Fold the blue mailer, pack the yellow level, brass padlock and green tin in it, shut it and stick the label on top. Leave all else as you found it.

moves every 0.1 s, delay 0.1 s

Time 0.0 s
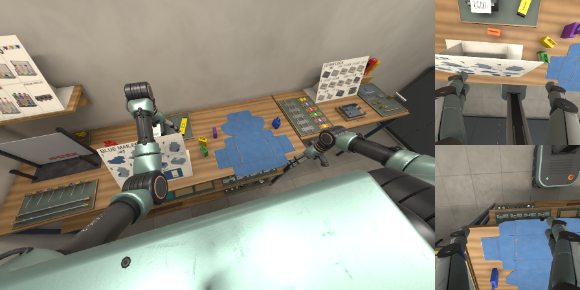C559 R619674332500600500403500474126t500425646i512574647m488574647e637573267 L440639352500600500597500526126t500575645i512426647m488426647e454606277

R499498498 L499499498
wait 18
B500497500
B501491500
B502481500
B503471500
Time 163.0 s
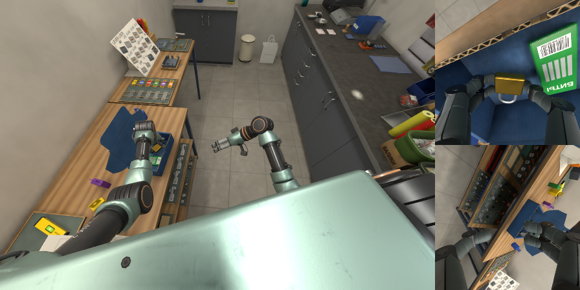C559 R507649338428570497441438448050t500466631i512533632m488533632e572626265 L417683358483597516446505416045t500534645i512473646m488472646e443611271

L501504500
Lt500485497i500511497m500511497
Lt500495499i500504499m500504499
L500500499t500501500i500499500m500499500
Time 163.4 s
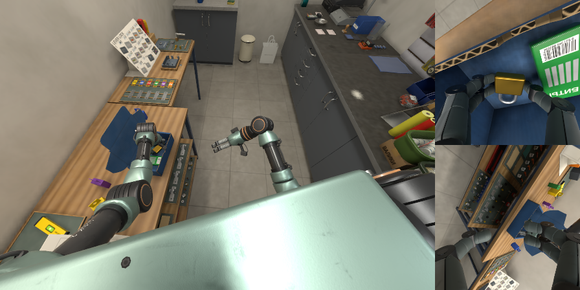C559 R507649338428570497441438448050t500466631i512533632m488533632e572626266 L417685359483597517446505416045t500534645i512473646m488472646e442610273

Lt500502500i500498500m500498500
L500499498t500503500i500497500m500497500
Lt500504500i500496500m500496500
Lt500507500i500491500m500492500
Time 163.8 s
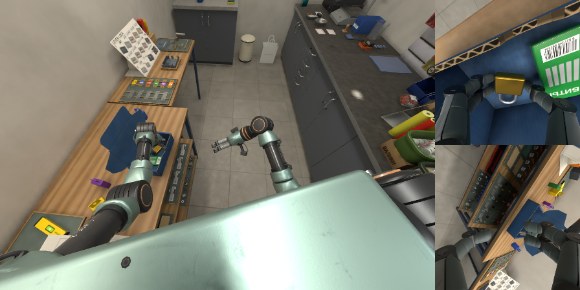C559 R507649338428570497441438448050t500466631i512533632m488533632e572626265 L417685358483597517446505416050t500537645i512470647m488469647e442610272

Lt500507500
Lt500506500
L500497499
L500489499
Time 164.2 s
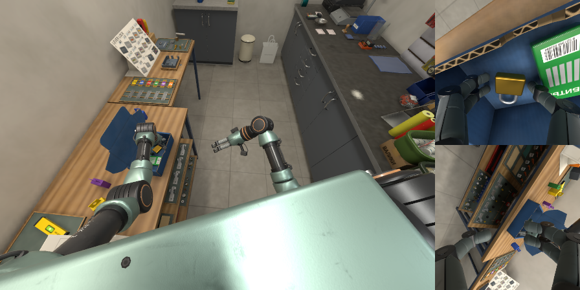C559 R507649338428570497441438448050t500466631i512533632m488533632e572626265 L417685358483597517446505416064t500544645i512462647m488462647e442611272

L501480499t500498500
L501470499t500495500
L500464498
L500459499
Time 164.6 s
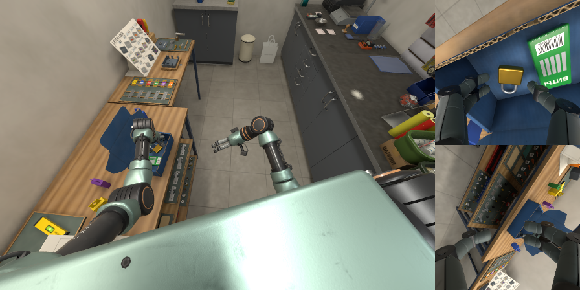C559 R507649338428570497441438448050t500466631i512533632m488533632e572626265 L417675358483597517446505416063t500542645i512462646m488462647e443612270

L500461496
L497470485502500497500
L494483469504502494500
L490492454504504494500
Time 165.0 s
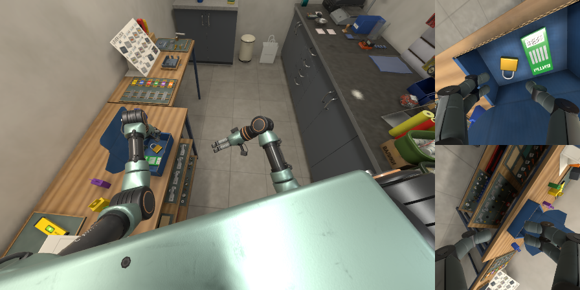C559 R507649338428570497441438448050t500466631i512533632m488533632e572626265 L417662354486597519445509417061t500540645i512462646m488462647e444614267

L486494446502506495500
L484496443499507498500
L482497444497508500500
L481499444496509501500
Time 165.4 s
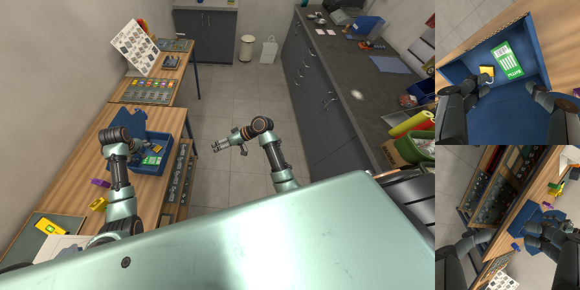C559 R507649338428570497441438448050t500466631i512533632m488533632e572626266 L412659332493597522439513422061t500540645i512462646m488462647e437623248

L479499447494509502500
L476499447493509504500
L473498449492509505500
L469498452491508507500
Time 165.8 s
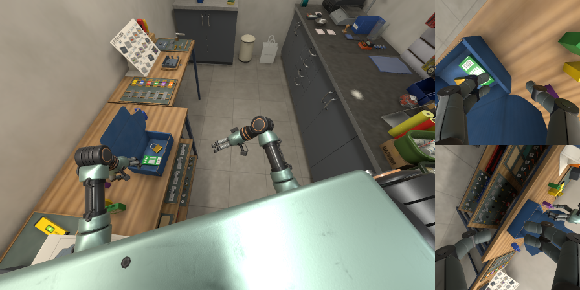C559 R507649338428570497441438448050t500466631i512533632m488533632e572626266 L402659310491599515428504430061t500540645i512462646m488462647e423623228

L465497456491507508500
L460495462492506508500
L455493468492505509500
L450492474494503510500
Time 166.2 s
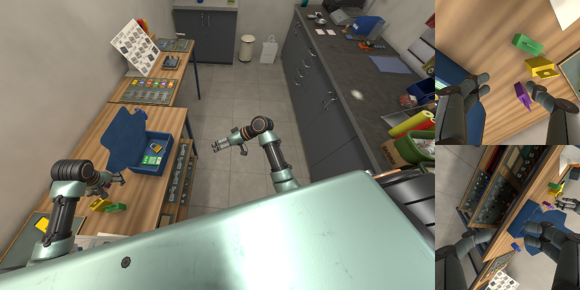C559 R507649338428570497441438448050t500466631i512533632m488533632e572626266 L386658292481598504422488438061t500540645i512462646m488462647e405614213

L447492480496501509500
L447491488499500508500
L445491492502498506500
L445494495504497503500
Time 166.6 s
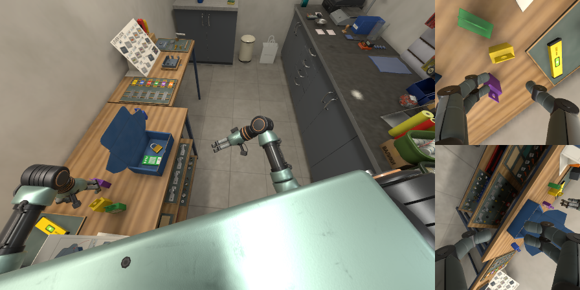C559 R507649338428570497441438448050t500466631i512533632m488533632e572626266 L363655285469595500424475440061t500540645i512462646m488462647e389599206

L443497493506495499500
L447503487508492492500
L451508479508488485500t500499500
L459510470508485482500
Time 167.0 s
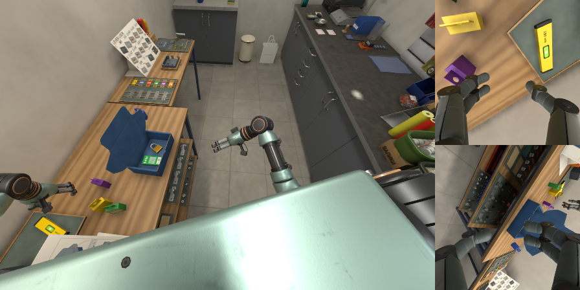C559 R507649338428570497441438448050t500466631i512533632m488533632e572626266 L340655281475597506429486432061t500540645i512462646m488462647e377580204

L465510462507482481500
L469509456503480484500
L472510454499480487500
L478513461495484494500
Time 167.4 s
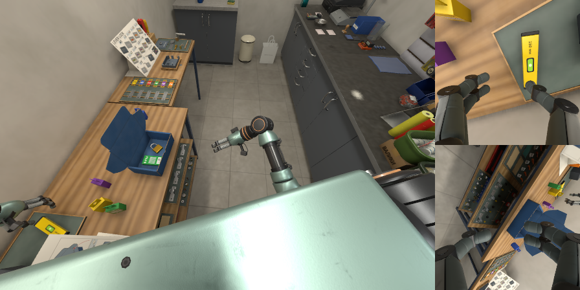C559 R507649338429570497441438448050t500466631i512533632m488533632e572626266 L325660265498600509449507415060t500539645i512462646m488462647e374569204

L485515472492489499500
L494510485493494501500
L500503495
L501499499
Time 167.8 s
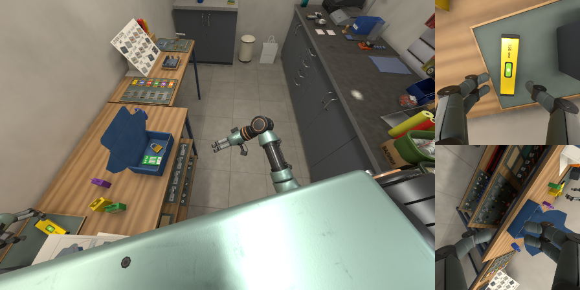C559 R508649338429570497441438448050t500466631i512533632m488533632e573626266 L319665255500600501461501408060t500539645i512462646m488462647e376578206

hold
hold
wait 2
L502498500
L503497500
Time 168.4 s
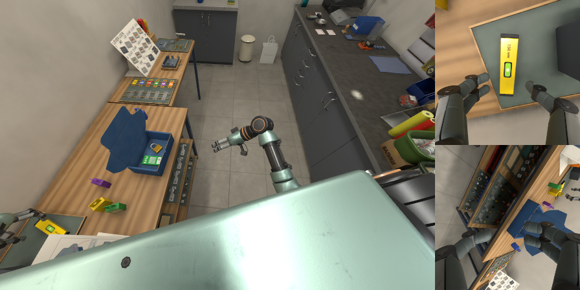C559 R508649338429570497441438448050t500466631i512533632m488533632e573626266 L319665255500600500461500408060t500539645i512462646m488462647e376578206

hold
L502498499
hold
hold
L502511498
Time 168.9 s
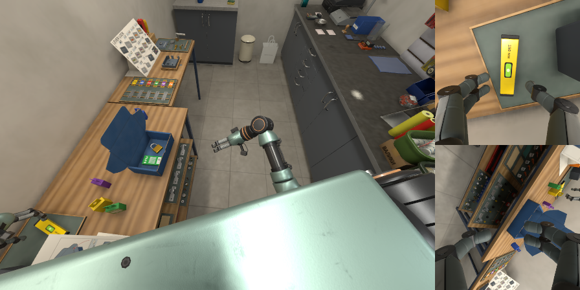C559 R507649338429570497441438448050t500466631i512533632m488533632e572626266 L320665255500600500461500408060t500539645i512462646m488462647e376577206

L502524497
L502529496499500500500
L502526498
L502523499
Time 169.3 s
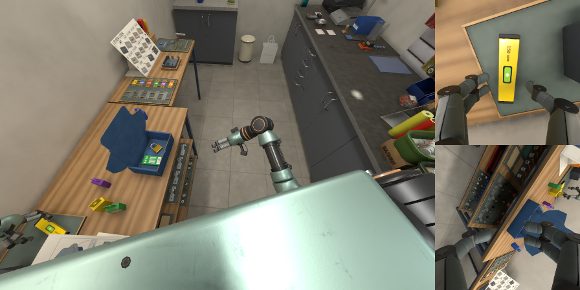C559 R507649338429570497441438448050t500466631i512533632m488533632e572626266 L320673254500600500461500408060t500539645i512462646m488462647e379585209

L501520499
L501515499
L501511499
L501506499
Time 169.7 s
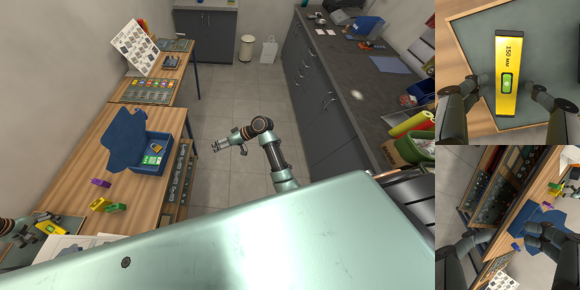C559 R507649338429570497441438448050t500466631i512533632m488533632e572626266 L320682254500600500461500408060t500539645i512462646m488462647e382592215

L501501499
hold
Lt500496500i500504500m500504500
Lt500495500i500505500m500505500
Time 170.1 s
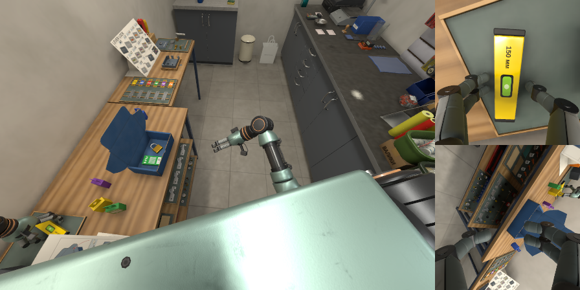C559 R507649338429570497441438448050t500466631i512533632m488533632e572626266 L320684254500600500461500408060t500539645i512462646m488462646e382593216

Lt500495500
Lt500495500i500505500m500505500
Lt500495500i500505500m500505500
Lt500495500i500505500m500505500
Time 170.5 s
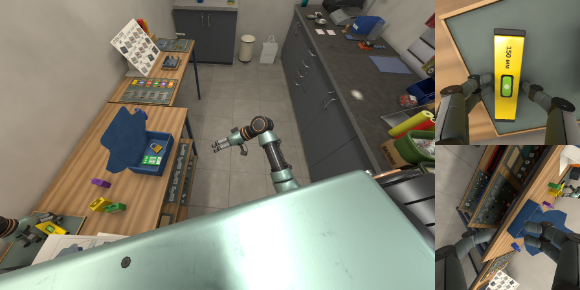C559 R507649338429570497441438448050t500466631i512533632m488533632e572626266 L320684254500600500461500408049t500533645i512467647m488467647e382593216

Lt500496500i500505500m500505500
Lt500495500i500505500m500505500
Lt500496500i500505500m500505500
Lt500496500i500505500m500505500
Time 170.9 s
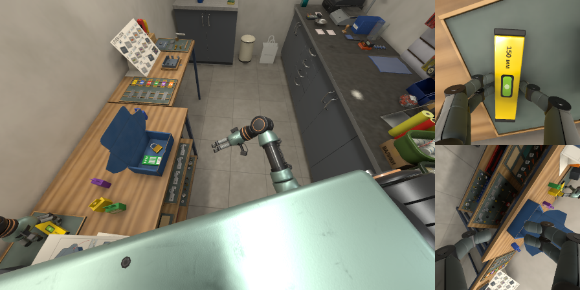C559 R507649338429570497441438448050t500466631i512533632m488533632e572626266 L320684254500600500461500408039t500528645i512472647m488472647e382593216

Li500502500m500502500
Lt500490497i500507498m500507498
Lt500483494i500513496m500513496
Lt500481493i500515496m500515496
Lt500480493i500515496m500516496
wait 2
L501482501
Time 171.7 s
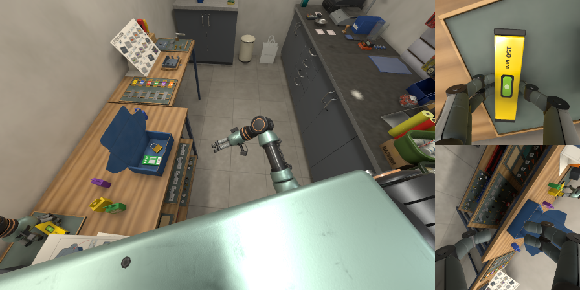C559 R507649338429570497441438448050t500466631i512533632m488533632e572626266 L320684254500600500461500408034t500525645i512474646m488474646e382593216

L502467504
L509462510498504503500
L520467516495507506500
L530468521492509508500
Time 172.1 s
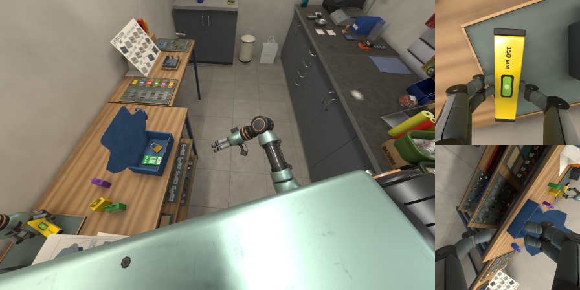C559 R508649338429570497441438448050t500466631i512533632m488533632e573626266 L322673257497600497458496409034t500525645i512474646m488474647e380586209

L537466524491511509500
L543465525492512511500
L546466523493512512500
L547468522495513512500
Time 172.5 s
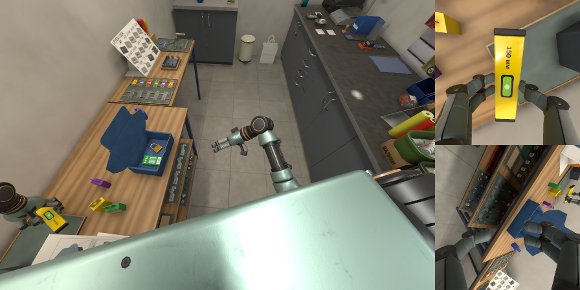C559 R508649338429570497441438448050t500466631i512533632m488533632e573626266 L337659267480597487446478419034t500525645i512474646m488474647e377579204

L548469522498513511500
L548471520501513510500
L550472519503514509500
L551473519504514507500
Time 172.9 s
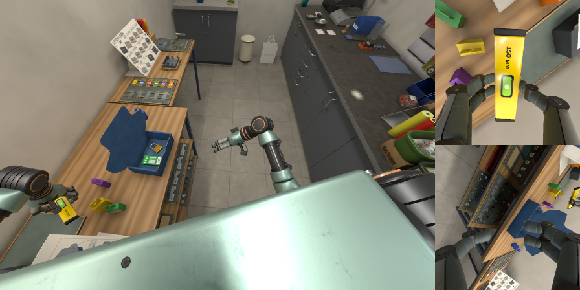C559 R507649338429570497441438448050t500466631i512533632m488533632e572626266 L357647276462592491436467430034t500525645i512474646m488474647e378581203

L551474518505514504500
L551475518506515502500
L551477518506516500500
L551480521506518498500
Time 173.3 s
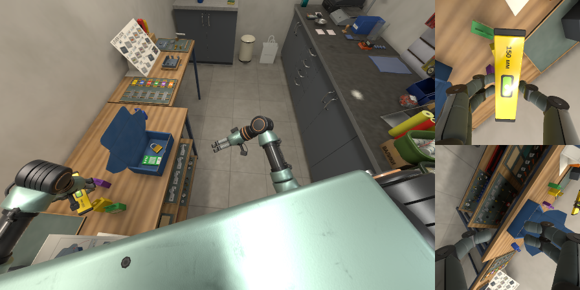C559 R507649338429570497441438448050t500466631i512533632m488533632e572626266 L378636285457590507425468443034t500525645i512474646m488474647e385593203

L549484524506519496500
L545491531504520493500
L540499538502521491500
L532508545500520491500
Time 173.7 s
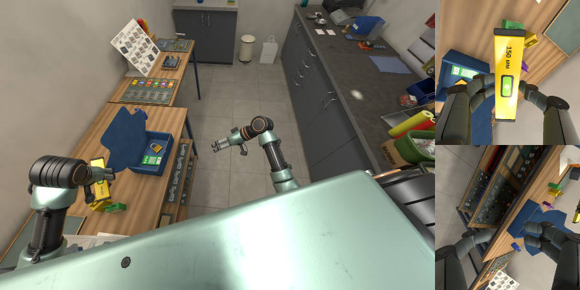C559 R507649338429570497441438448050t500466631i512533632m488533632e572626266 L397631297468592524409477464034t500525645i512474646m488474647e404613211

L525515549498518491500
L519521549496516491500
L516525548494514492500
L513528549492512493500
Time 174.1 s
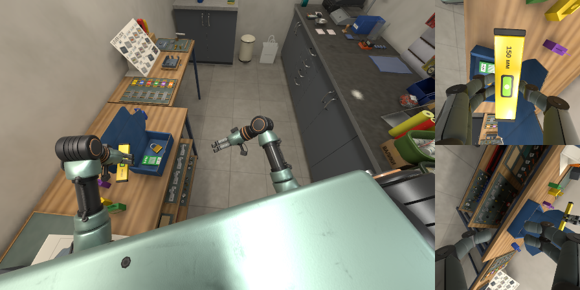C559 R507649338429570497441438448050t500466631i512533632m488533632e572626266 L407639317487596525401489489034t500525645i512474646m488474647e423623232

L511529547492511494500
L510531543491510495500
L508532539489508496500
L506529533489507498500
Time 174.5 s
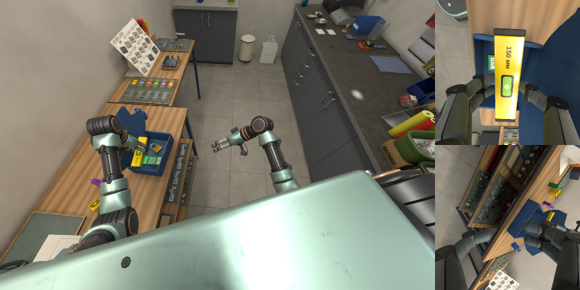C559 R507649338429570497441438448050t500466631i512533632m488533632e572626265 L412652337499599513400498505034t500525645i512474646m488474647e433620253

L504527527490506500500
L503519516493504501500
L501508506
hold
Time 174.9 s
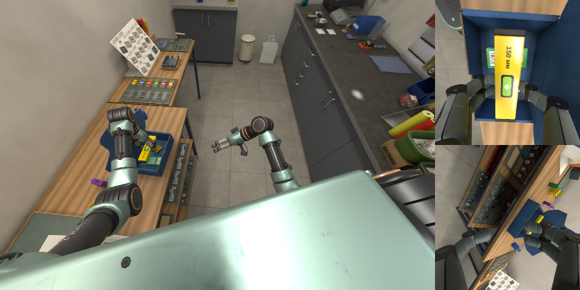C559 R507649338428570497441438448050t500466631i512533632m488533632e572626265 L414662346500600499401500513034t500525645i512474646m488474647e435611269

L500498498501500500500
hold
L500509497
L500525495
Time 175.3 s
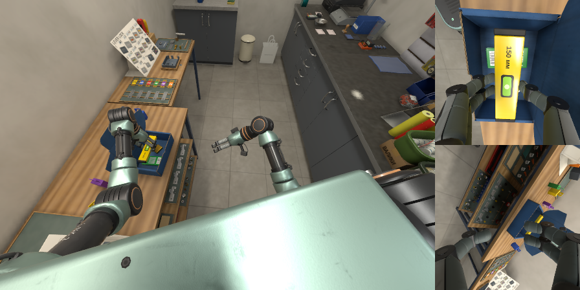C559 R507649338428570497441438448050t500466631i512533632m488533632e572626265 L414662347500600500401500513034t500525645i512474646m488474647e435611270

L500536494
L500537496501500500500
L500529499
L501520499
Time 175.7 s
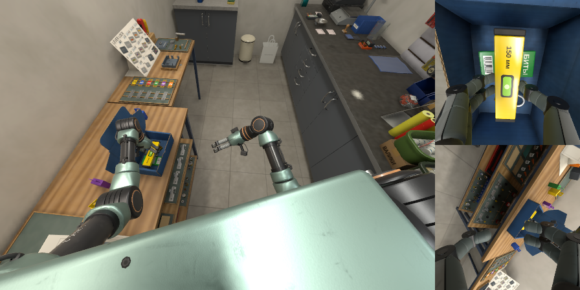C559 R507649338428570497441438448050t500466631i512533632m488533632e572626265 L414677345500600500401500513034t500525645i512474646m488474647e435612268

L501510500
Lt500482494m500515495
Lt500491498i500507499m500507498
L500500499t500501500i500499500m500499500
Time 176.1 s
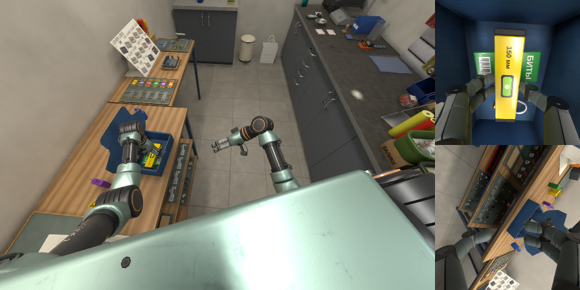C559 R507649338428570497441438448050t500466631i512533632m488533632e572626266 L414681345500600501401500513034t500525645i512474646m488474646e435612269

L500499499t500501500i500498500m500498500
L500498499t500502500i500497500m500497500
Lt500503500i500496500m500496500
Lt500507500i500494500m500495500
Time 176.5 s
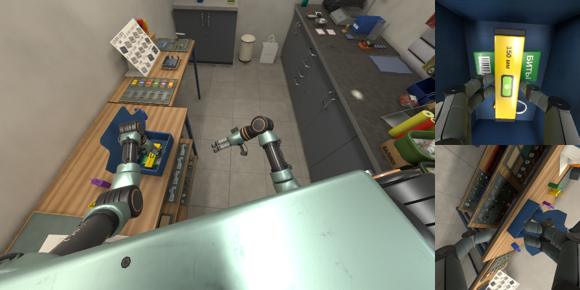C559 R507649338428570497441438448050t500466631i512533632m488533632e572626265 L414681345500600500401500513040t500528645i512471646m488471647e435612268

Li500496500
hold
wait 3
L499499498
hold
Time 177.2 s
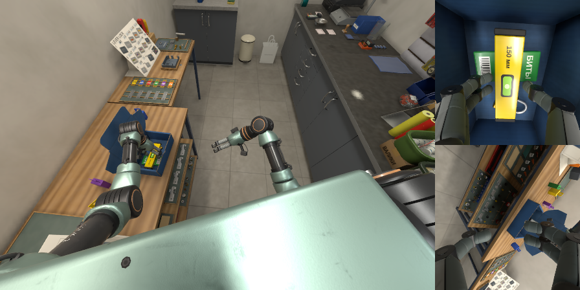C559 R507649338428570497441438448050t500466631i512533632m488533632e572626265 L414681345500600501401500513050t500534645i512467646m488467647e435612268

hold
L500497499
L500487499
L500474499
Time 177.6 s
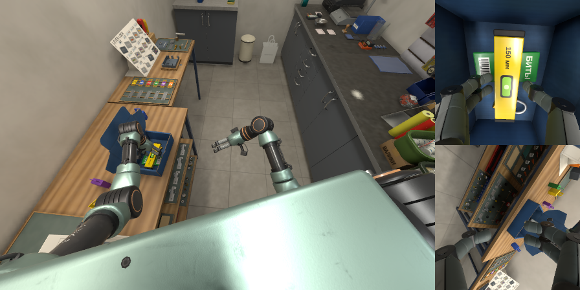C559 R507649338428570497441438448050t500466631i512533632m488533632e572626265 L414680345500600501401500513050t500534645i512467646m488467647e435612268

L500460499
L501452498501499499500
L500458496505495499500
L499471494510489498500
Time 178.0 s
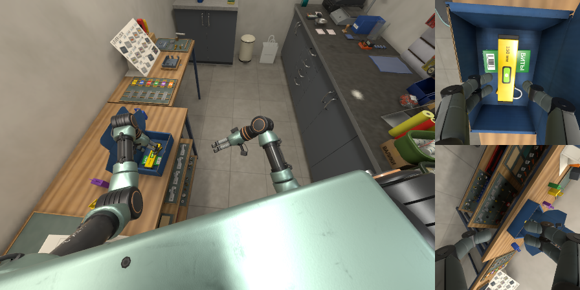C559 R507649338428570497441438448050t500466631i512533632m488533632e572626265 L414666345500600502401500513050t500534645i512467646m488467647e435613267

L499475491514483497500
L498472489517480497500
L498471487518480497500
L498470486518480496500
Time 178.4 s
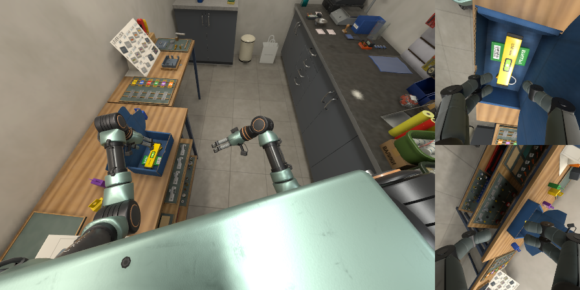C559 R507649338428570497441438448050t500466631i512533632m488533632e572626265 L413653342501598521400503491050t500534645i512467646m488467647e433619256

L497470486518480496500
L497470486519480496500
L497471486519481496500
L497470486519481495500
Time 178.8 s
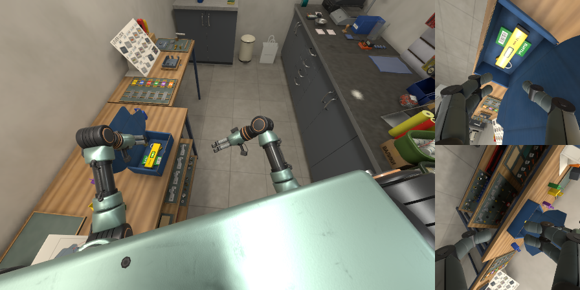C559 R507649338428570497441438448050t500466631i512533632m488533632e572626265 L412641338496589546407514465050t500534645i512467646m488467647e430623241

L497470486520481495500
L498471486519482495500
L498474487518484495500
L498479490515487495500
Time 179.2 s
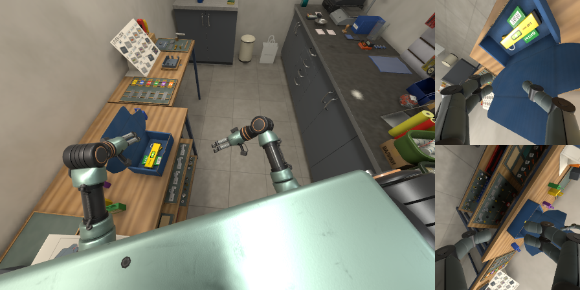C559 R507649338428570497441438448050t500466631i512533632m488533632e572626266 L411628333486573566421533448050t500534645i512467646m488467647e427625225

L499487494509492497500
hold
L500499499
hold
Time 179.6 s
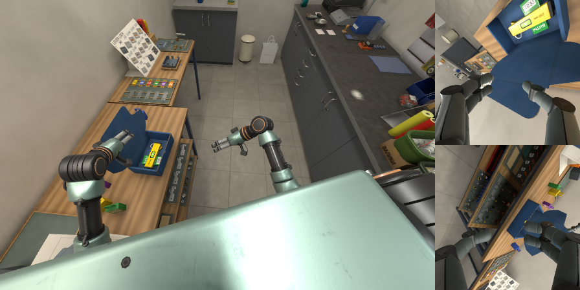C559 R507649338428570497441438448050t500466631i512533632m488533632e572626266 L410622330480564574430544444050t500534645i512467646m488467647e427624219

hold
B502497504
B504492512
B507486522
